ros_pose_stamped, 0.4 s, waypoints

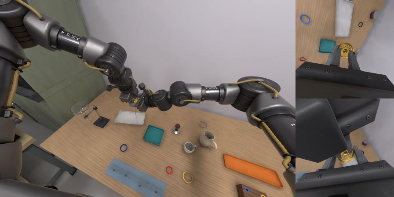R 545 158 320, 42 77 -48, 90 -30 30, 54. L 540 160 329, 38 -5 -92, 92 -9 38, 22. Head 9 41. Camera 134 13 711, 74 11 -66, 15 -99 0
right_pose: {position: {x: 0.5452, y: 0.1578, z: 0.3198}, orientation: {x: -0.651, y: -0.562, z: -0.477, w: 0.180}}
right_gripper: {position: 0.0537}
left_pose: {position: {x: 0.5400, y: 0.1599, z: 0.3290}, orientation: {x: 0.728, y: 0.657, z: 0.127, w: 0.148}}
left_gripper: {position: 0.0223}
head: {pan: 0.151, tilt: 0.722}

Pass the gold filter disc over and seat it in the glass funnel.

right_pose: {position: {x: 0.5452, y: 0.1574, z: 0.3199}, orientation: {x: -0.655, y: -0.559, z: -0.477, w: 0.179}}
right_gripper: {position: 0.0500}
left_pose: {position: {x: 0.5397, y: 0.1598, z: 0.3286}, orientation: {x: 0.732, y: 0.654, z: 0.125, w: 0.144}}
left_gripper: {position: 0.0003}
head: {pan: 0.142, tilt: 0.723}
